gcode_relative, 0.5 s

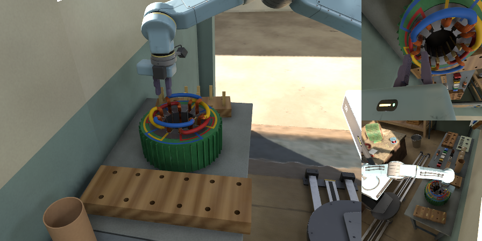R 719 150 173, 1 -1 -100, -99 11 -1, 22. Base. Camera 471 864 561, 24 -80 -55, -97 -24 -8

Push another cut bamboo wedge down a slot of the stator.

G91 G1 X50.4 Y-115.1 Z-15.3 A0.3 B-0.3 C12.2 S21.8
